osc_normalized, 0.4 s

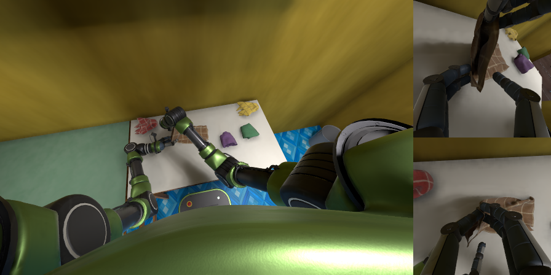R 584 96 127, 43 -13 -89, -2 -99 14, 0, tips 0 -6 146, 12 5 147, -12 4 148. L 515 123 61, 45 -77 -45, -57 -64 52, 38, tips 0 28 146, 12 -27 147, -12 -28 147. Base. Head -11 63. Camera 96 -11 853, 44 -9 -89, -19 -98 0

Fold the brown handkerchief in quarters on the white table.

[0.000, 0.000, 0.000, 0.000, 0.000, 0.000, 1.00, 0.000, 0.000, 0.000, 0.000, 0.000, 0.000, 0.000, 0.000, 0.000, -0.029, 0.016, 0.017, 0.000, 0.000, 0.000, 0.63, 0.000, -0.038, 0.000, 0.000, 0.036, 0.000, 0.000, 0.041, 0.000, 0.000, 0.000, 0.000, 0.000, 0.000]
